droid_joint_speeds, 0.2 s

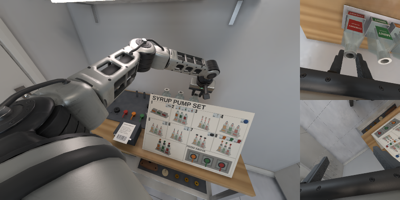R joints -18 131 40 103 -49 94 -144, 370 -284 432, 0 0 -100, 0 100 0, 110. L joints 98 24 -113 67 79 -65 72, 640 199 195, 40 18 -90, -40 92 0, 31. Torso joints 485. Base. Head 44 40. Camera 100 60 549, 55 54 -64, 70 -71 0

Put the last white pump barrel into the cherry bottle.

[0.01, 0.00, 0.00, 0.01, 0.00, 0.00, 0.00, 0.00, 0.01, 0.00, -0.01, 0.01, 0.01, 0.01, 0.01, 0.78, 0.000, 0.000, 0.000, 0.00, 0.00, 0.00]
